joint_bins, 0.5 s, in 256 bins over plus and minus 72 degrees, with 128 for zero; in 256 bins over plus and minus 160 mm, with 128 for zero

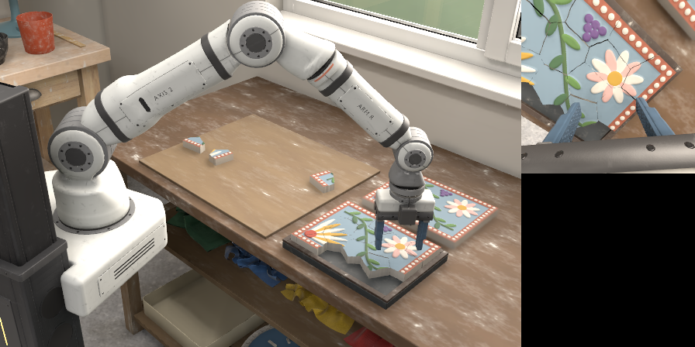R joints 63 51 82 0 47 -92, 347 -565 73, 1 0 -100, 47 -88 0, 74. Torso joints 527. Base. Camera -742 -825 873, 76 41 -51, 48 -88 1

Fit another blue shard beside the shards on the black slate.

109 113 161 127 111 135 172 128 128 128 128
